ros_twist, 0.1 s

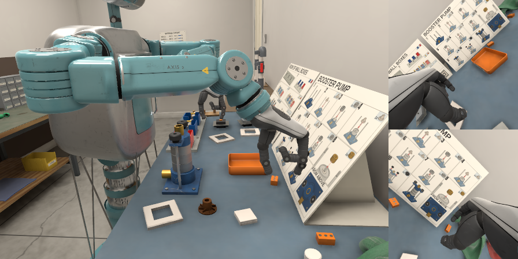R 557 -409 135, 0 1 -100, 100 -1 0, 25, tips 15 19 125, 16 75 126, 6 43 74. L 389 25 129, -3 -1 -100, -100 0 3, 32, tips 15 -14 124, 15 -79 125, 6 -43 74. Base. Camera 454 -885 382, -14 94 -31, 99 13 -7

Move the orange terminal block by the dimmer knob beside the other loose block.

right_twist: {linear: {x: 0.150, y: -0.103, z: -0.113}, angular: {x: 0.00, y: 0.00, z: 0.00}}
right_gripper: {position: 0.026}
right_thumb: {thumb_x: 0.000, thumb_y: 0.000, thumb_z: 0.000}
right_index: {index_x: 0.000, index_y: 0.000, index_z: 0.000}
right_middle: {middle_x: 0.000, middle_y: 0.000, middle_z: 0.000}
left_twist: {linear: {x: 0.000, y: 0.000, z: 0.000}, angular: {x: 0.00, y: 0.00, z: 0.00}}
left_gripper: {position: 0.032}
left_thumb: {thumb_x: 0.000, thumb_y: 0.000, thumb_z: 0.000}
left_index: {index_x: 0.000, index_y: 0.000, index_z: 0.000}
left_middle: {middle_x: 0.000, middle_y: 0.000, middle_z: 0.000}
cmd_vel: {linear: {x: 0.000, y: 0.000}, angular: {z: 0.00}}
